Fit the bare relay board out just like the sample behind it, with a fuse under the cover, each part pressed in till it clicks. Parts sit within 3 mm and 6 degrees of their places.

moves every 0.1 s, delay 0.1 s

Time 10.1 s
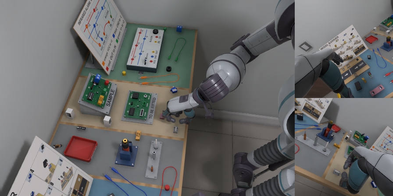C550 R530764435500600500403500524003t524541633i527575635m508554593e615741524 L494708303500600500597500476119t521513652i530370654m506370654e605718260

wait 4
R497509494
R495517488500499500500
R495520489
R497516494
R499510499
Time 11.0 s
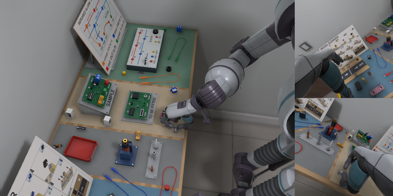C550 R528770432500600501403500523003t524541633i527575635m508554593e615743521 L494708303500600500597500476119t521513652i530370654m506370654e605718260

R500504500499499500500
R500500500
Rt500501500i500498500
Rt500505500i500495500
hold
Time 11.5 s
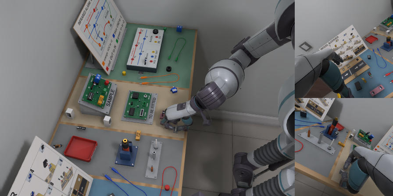C550 R528771432500600500402500522002t524542633i527574635m508554593e616743521 L494708303500600500597500476119t521513652i530370654m506370654e605718260

Rt500504500i501495500
Rt500503500i501495500
Rt500503500i501495500
Rt499500500i500497500
Rt500501499i500499499m500500499
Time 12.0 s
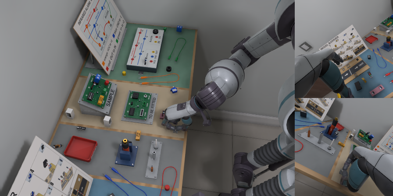C550 R528771432500600500402500522000t524547634i528567636m508554593e616743521 L494708303500600500597500476119t521513652i530370654m506370654e605718260

Rt500503497i500497497m500500497
Rt501505497i501496497m500499496
Rm500500496
Ri501495497m500500496
R500497500m500500496
